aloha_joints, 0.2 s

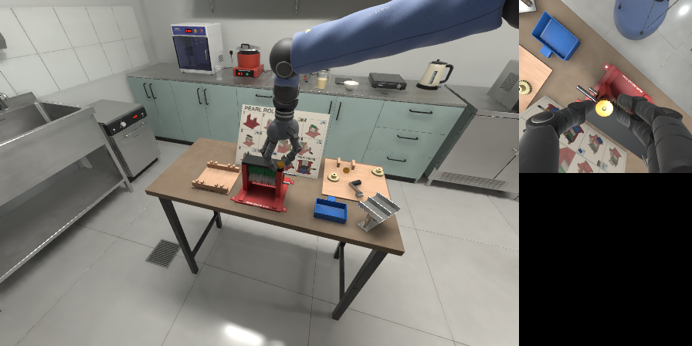R joints 120 21 -119 101 -67 24 56, 768 -56 193, 0 0 -100, -36 93 0, 38, tips 0 -31 177, 15 29 178, -15 30 178. Torso joints 682. Base. Head 2 39. Camera 143 -1 649, 77 3 -63, 4 -100 0
[2.097, 0.372, -2.081, 1.771, -1.174, 0.414, 0.986, 0.25, 0.000, -0.031, 0.177, 0.015, 0.029, 0.178, -0.015, 0.030, 0.178, 0.682, 0.000, 0.000, 0.000, 0.036, 0.680]

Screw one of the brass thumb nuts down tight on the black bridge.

[2.129, 0.358, -2.131, 1.779, -1.119, 0.430, 0.584, 0.25, 0.000, -0.031, 0.177, 0.015, 0.030, 0.178, -0.015, 0.030, 0.178, 0.683, 0.000, 0.000, 0.000, 0.035, 0.680]
